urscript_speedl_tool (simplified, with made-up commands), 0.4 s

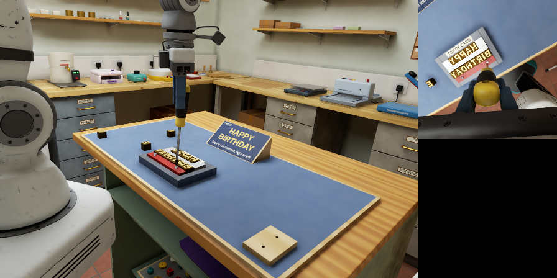R -63 149 671, 0 100 0, 25 0 -97, 31. Base. Camera 360, 2 33 94, 100 -5 0

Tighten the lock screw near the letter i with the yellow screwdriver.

speedl(in_tool([-0.002, -0.011, 0.000, -0.01, -0.01, -2.21]), a=5)
rq_move(204)
set_base([0.000, 0.000, 0.000])
